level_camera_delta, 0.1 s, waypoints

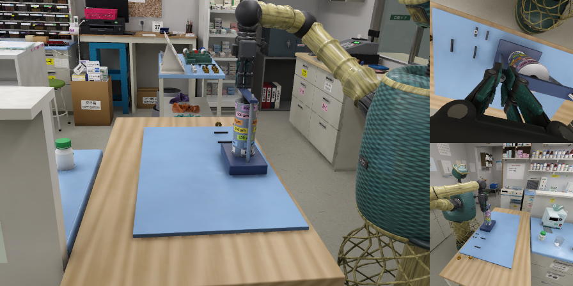R 111 292 1308, -1 100 0, 13 0 -99, 11. Base. Camera 581, 2 37 93, 100 -4 0

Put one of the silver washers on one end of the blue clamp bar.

R500491500500500500513 B500500500
